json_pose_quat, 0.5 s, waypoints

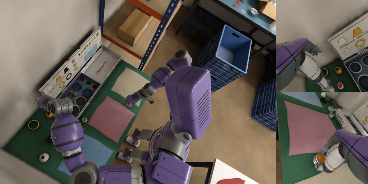R 263 -167 33, -1 0 -100, 70 72 0, 15, tips 15 26 124, 15 68 126, 6 43 64, -10 42 56. L 621 148 281, 0 0 -100, -100 0 0, 96, tips 15 12 123, 21 -106 124, 4 -106 125, -13 -107 122. Base. Camera 298 282 1175, -3 -45 -89, -87 -43 25
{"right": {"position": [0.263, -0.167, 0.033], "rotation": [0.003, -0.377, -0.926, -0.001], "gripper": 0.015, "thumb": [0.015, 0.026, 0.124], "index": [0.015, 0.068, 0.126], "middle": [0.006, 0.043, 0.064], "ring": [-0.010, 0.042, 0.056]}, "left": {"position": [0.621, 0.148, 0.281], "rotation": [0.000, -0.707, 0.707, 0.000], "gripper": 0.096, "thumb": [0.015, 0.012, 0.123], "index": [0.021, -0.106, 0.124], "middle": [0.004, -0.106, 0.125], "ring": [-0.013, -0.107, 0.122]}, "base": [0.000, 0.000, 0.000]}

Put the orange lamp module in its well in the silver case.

{"right": {"position": [0.305, -0.166, 0.082], "rotation": [0.003, -0.363, -0.932, 0.000], "gripper": 0.000, "thumb": [0.015, 0.035, 0.122], "index": [0.016, 0.058, 0.123], "middle": [0.006, 0.044, 0.063], "ring": [-0.010, 0.043, 0.056]}, "left": {"position": [0.621, 0.148, 0.282]}}
